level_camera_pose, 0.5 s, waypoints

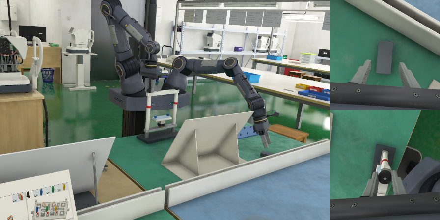R -58 345 1659, 0 100 0, -84 0 54, 27. L 584 567 1551, 35 91 -20, -49 0 -87, 59. Base. Camera 1389, 2 26 96, 100 -7 0
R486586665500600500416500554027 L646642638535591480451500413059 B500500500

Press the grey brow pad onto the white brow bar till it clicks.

R486586665500600499506501600000
